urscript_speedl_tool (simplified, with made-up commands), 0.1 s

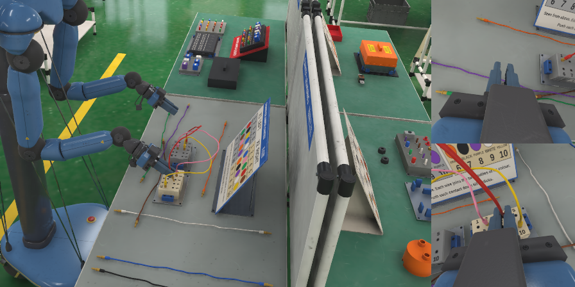R -101 1091 1403, 84 49 -25, -28 -2 -96, 8. L -120 1090 1850, 81 58 -9, -11 0 -99, 12. Base. Camera 1189, 3 56 83, 100 -6 0

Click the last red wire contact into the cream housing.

right: speedl(in_tool([0.000, 0.000, 0.000, 0.04, 0.02, 0.01]), a=5)
right: rq_move(254)
left: speedl(in_tool([0.000, 0.000, 0.000, 0.00, 0.00, 0.00]), a=5)
left: rq_move(222)
set_base([0.000, 0.000, 0.00])
